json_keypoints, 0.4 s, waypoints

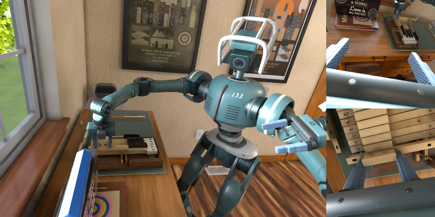R 590 -265 106, -11 -15 -98, -89 46 3, 51. L 299 291 357, 59 -70 -41, -74 -67 9, 110. Base. Camera 919 441 631, -64 -67 -39, -75 65 11
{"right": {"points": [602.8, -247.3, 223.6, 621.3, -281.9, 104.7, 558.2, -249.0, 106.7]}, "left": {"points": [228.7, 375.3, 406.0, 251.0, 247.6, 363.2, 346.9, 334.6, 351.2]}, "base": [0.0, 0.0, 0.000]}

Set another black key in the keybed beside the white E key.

{"right": {"points": [603.2, -247.3, 216.4, 616.5, -279.1, 97.6, 563.4, -251.5, 99.4]}, "left": {"points": [229.0, 375.6, 406.2, 251.3, 247.9, 363.3, 347.2, 335.0, 351.4]}, "base": [-0.1, -0.1, 0.000]}
